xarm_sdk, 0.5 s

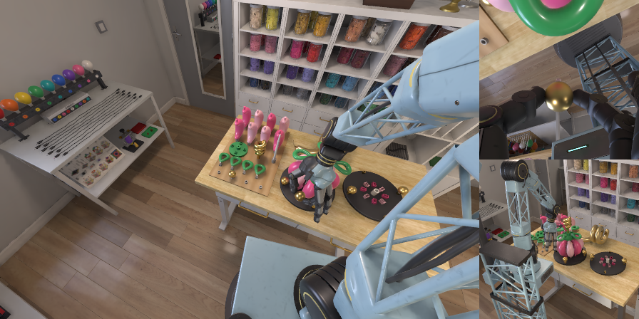R 368 62 220, -23 15 -96, -63 -78 3, 32, tips 0 -29 175, 30 96 176, 0 26 177, -30 96 176. Base. Camera 12 220 849, 59 14 -79, 22 -97 0
arm.set_servo_cartesian([368.4, 62.4, 219.8, 178.1, 15.9, -39.6])
arm.set_gripper_position(180)
arm.move_thumb(0.0, -29.3, 175.2)
arm.move_index(30.3, 95.7, 176.3)
arm.move_middle(0.0, 26.3, 177.0)
arm.move_ring(-30.3, 95.9, 176.2)
base.move(0.0, 0.0, 0.0)

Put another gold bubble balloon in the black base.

arm.set_servo_cartesian([364.2, -89.0, 216.5, 177.2, 15.9, -39.7])
arm.set_gripper_position(99)
arm.move_thumb(0.0, -17.3, 171.7)
arm.move_index(30.3, 95.8, 176.2)
arm.move_middle(0.0, 8.1, 170.9)
arm.move_ring(-30.3, 95.8, 176.3)
